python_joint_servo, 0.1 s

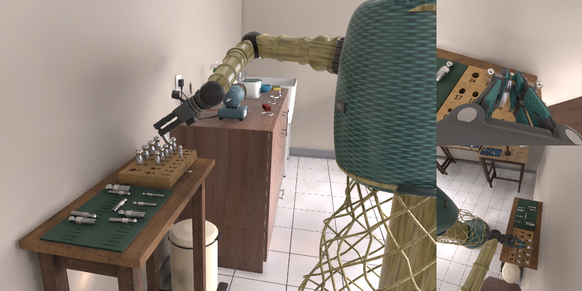R joints 99 65 63 131 24 77 102, 717 -334 169, 78 -27 -57, -33 -94 -1, 15. Torso joints 694. Camera 631 941 510, -9 -95 -31, -100 9 0
arm.servo_j([1.727, 1.128, 1.105, 2.279, 0.410, 1.343, 1.780])
arm.gripper.move(0.015)
torso.move(0.694)

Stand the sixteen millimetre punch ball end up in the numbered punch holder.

arm.servo_j([1.677, 1.211, 1.046, 2.348, 0.120, 1.381, 1.849])
arm.gripper.move(0.000)
